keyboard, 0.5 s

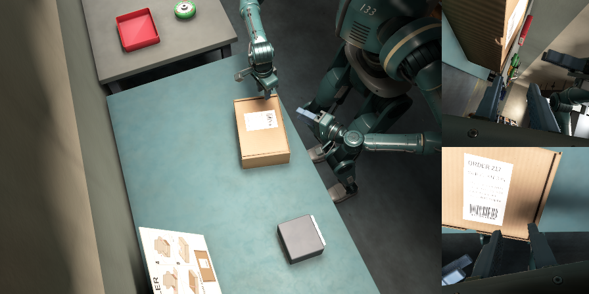R 42 1117 837, 2 100 3, -52 -1 85, 33. L 168 1169 770, -75 12 65, -17 -99 -1, 32. Base. Camera 1290, -9 87 49, 100 10 0

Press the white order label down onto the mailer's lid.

R> a26 r36 w81 i5 q1 l9 L> d11 f1 s4 e4
